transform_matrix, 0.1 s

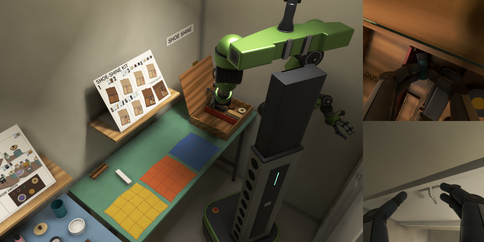R -139 -489 1092, -94 -16 -29, -32 27 91, 66, tips 0 -42 145, 12 41 147, -12 41 146. L 606 -17 896, 0 31 -95, 72 -66 -22, 9, tips 0 12 144, 12 -13 145, -12 -14 146. Base. Camera -888 859 2240, 70 -29 -66, -38 -92 0
right matrix: 0.070 -0.321 -0.944 -0.139 -0.950 0.266 -0.161 -0.489 0.303 0.909 -0.287 1.092; gripper: 0.066; thumb: 0.000 -0.042 0.145; index: 0.012 0.041 0.147; middle: -0.012 0.041 0.146
left matrix: 0.694 0.719 -0.005 0.606 0.685 -0.659 0.312 -0.017 0.221 -0.220 -0.950 0.896; gripper: 0.009; thumb: 0.000 0.012 0.144; index: 0.012 -0.013 0.145; middle: -0.012 -0.014 0.146
base: 0.000 0.000 0.000

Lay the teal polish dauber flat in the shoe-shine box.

right matrix: 0.069 -0.322 -0.944 -0.139 -0.950 0.268 -0.161 -0.489 0.304 0.908 -0.287 1.092; thumb: 0.000 -0.043 0.145
left matrix: 0.695 0.719 -0.005 0.603 0.685 -0.659 0.311 -0.018 0.220 -0.219 -0.950 0.903; gripper: 0.001; thumb: 0.000 0.010 0.144; index: 0.012 -0.010 0.145; middle: -0.012 -0.008 0.145
